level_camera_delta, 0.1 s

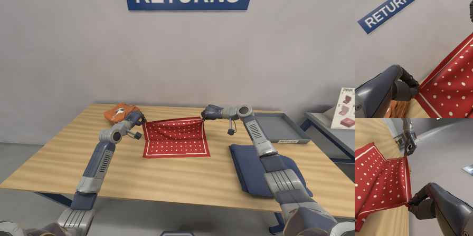R 169 478 565, -22 79 57, -92 -37 16, 0, tips 17 42 124, 25 49 125, 6 47 126, -10 43 56, -22 42 51. L -204 478 535, 18 79 59, -24 61 -75, 0, tips 15 -42 124, 24 -48 125, 6 -46 125, -10 -43 56, -22 -42 51. Base. Head 0 40. Camera 1465, 0 65 76, 100 0 0

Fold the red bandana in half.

R498497522502505502501t504539476i492479489m497480485r500500500l500500500 L497497523500500500500t505461476i492520490m497519487r499500500l501501500 B500500500
